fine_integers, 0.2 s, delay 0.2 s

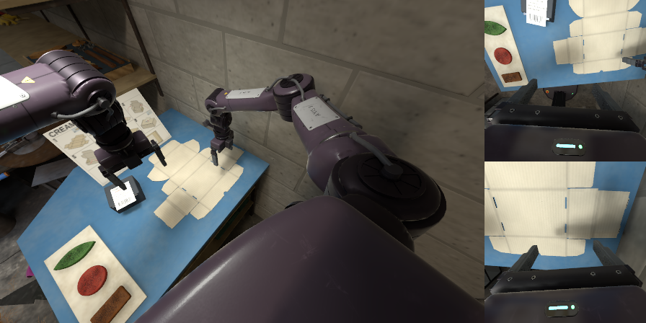R 567 -340 114, -3 7 -100, 30 -95 -8, 110. L 513 -30 337, 0 0 -100, 0 -100 0, 110. Base. Head -42 53. Camera 115 -54 768, 45 -40 -80, -67 -75 0
56680,-34002,11411,-30301,-4714,211,11000,51300,-2957,33723,-31381,9,53,11000,0,0,0,-7291,9214

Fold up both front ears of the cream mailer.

56475,-33937,11592,-30353,-4728,139,11000,51185,-2848,33800,-31390,3,4,11000,926,-298,-957,-7291,9214
